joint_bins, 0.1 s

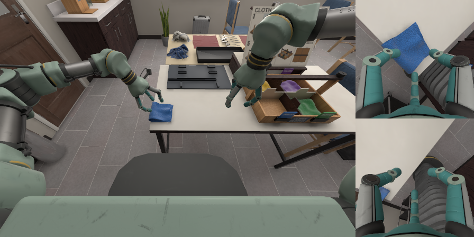R joints 128 44 -125 115 -93 87 29, 438 -232 180, 0 1 -100, -100 -8 0, 64, tips 0 -41 147, 34 20 147, -35 20 147. L joints 89 42 -95 96 -92 74 -66, 517 120 82, -3 -49 -87, -5 -87 49, 69, tips 0 43 147, 37 -21 147, -37 -21 147. Torso joints 352. Base. Head 0 54. Camera 99 0 526, 58 0 -81, 0 -100 0

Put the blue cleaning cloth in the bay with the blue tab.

128 128 128 128 128 128 128 116 128 128 128 128 128 128 128 128 128 128 128 128 128 128 128 128 125 128 128 128 128 128 128 128 128 128 128 128 128 128 128 128
